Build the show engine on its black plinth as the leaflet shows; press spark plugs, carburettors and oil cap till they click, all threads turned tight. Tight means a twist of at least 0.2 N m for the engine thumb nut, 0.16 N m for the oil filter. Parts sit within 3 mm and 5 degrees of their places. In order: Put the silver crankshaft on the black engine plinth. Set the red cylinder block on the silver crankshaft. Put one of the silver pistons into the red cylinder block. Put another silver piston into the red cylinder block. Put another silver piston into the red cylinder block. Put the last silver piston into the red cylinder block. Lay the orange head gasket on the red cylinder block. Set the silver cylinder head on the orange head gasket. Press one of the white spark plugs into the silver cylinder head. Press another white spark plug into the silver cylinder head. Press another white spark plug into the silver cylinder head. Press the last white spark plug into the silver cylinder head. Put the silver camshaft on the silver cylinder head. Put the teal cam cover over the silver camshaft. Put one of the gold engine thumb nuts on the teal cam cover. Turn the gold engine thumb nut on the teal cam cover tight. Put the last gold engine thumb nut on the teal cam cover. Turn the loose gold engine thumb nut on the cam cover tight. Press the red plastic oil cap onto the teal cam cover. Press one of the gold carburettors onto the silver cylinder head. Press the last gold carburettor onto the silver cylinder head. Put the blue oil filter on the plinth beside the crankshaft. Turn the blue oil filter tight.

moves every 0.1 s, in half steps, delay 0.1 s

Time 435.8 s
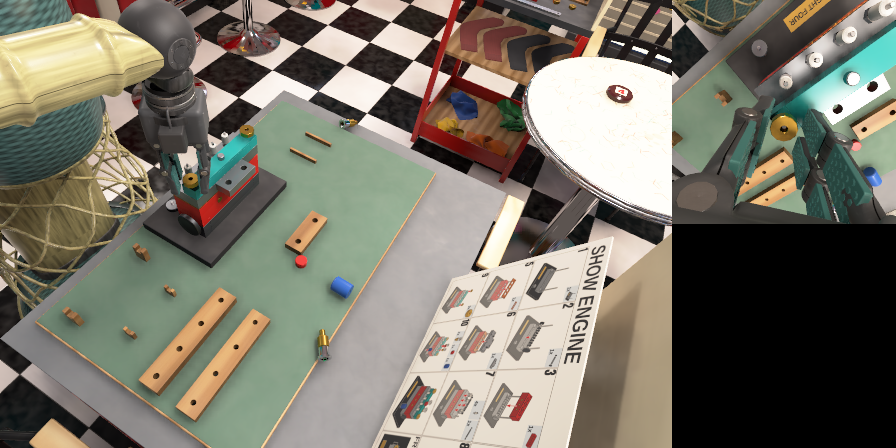C553 R456635372500600500595500530030e376564283

R499504503498440501500
R500502500498478501500
hold
R502500499500508500500
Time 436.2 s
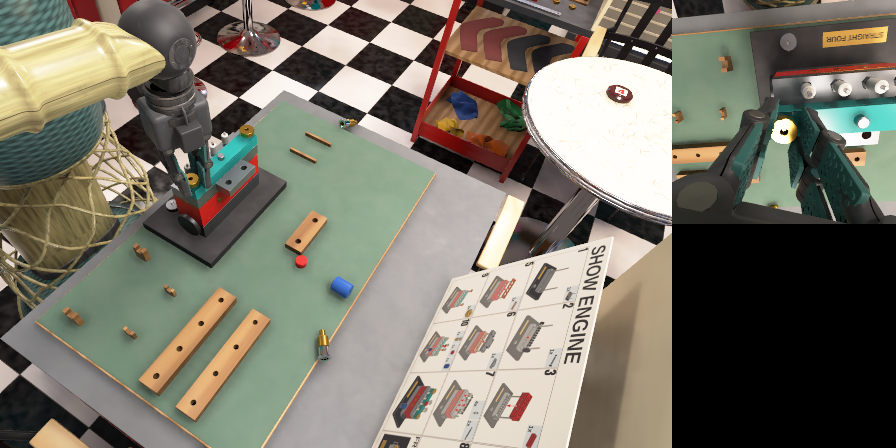C553 R456636373500600499578500563021e377567282

R502500499500546500500e496490502
R502500499500588500500
R502500499500606500500
R502500499499610498500
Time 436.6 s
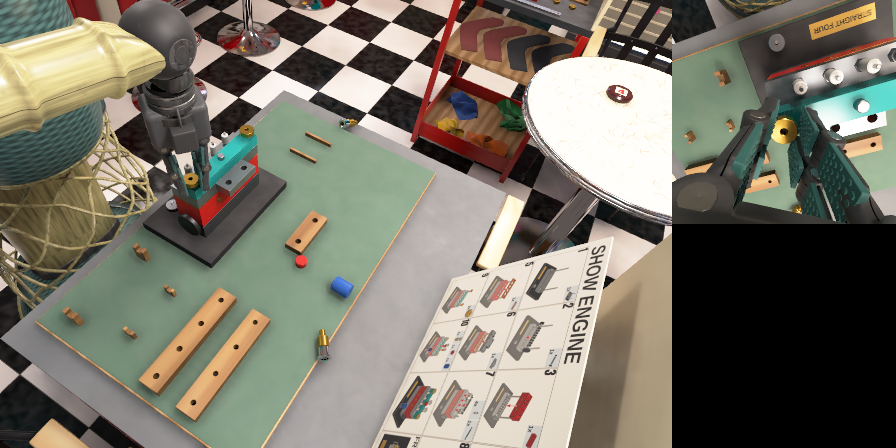C553 R456636373500600499597500525021e376562284

R502500499499610498500e492462516
R502500499499612498500
R502500499499612498500
R502500499499612498500
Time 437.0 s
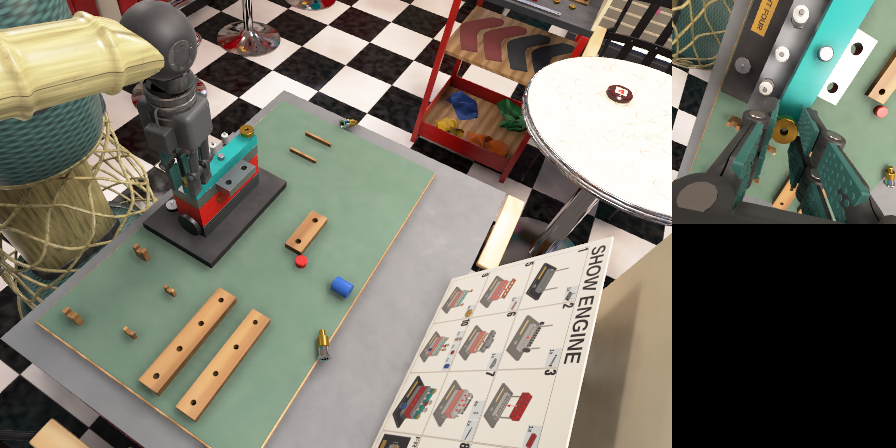C553 R456636373500600500585500447021e374553287

R502500499499610498500
R502500499499610498500e491454525
R502500499497610499500
R502500499497610499500
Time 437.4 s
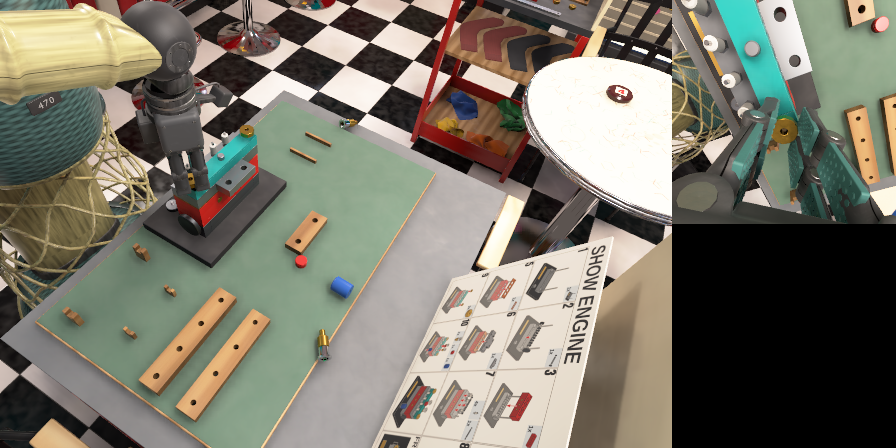C553 R456636373500600500520500402021e372543293

R502500499497612499500
R502500499499612498500
R502500499499614498500
R502500499498616501500e492444549
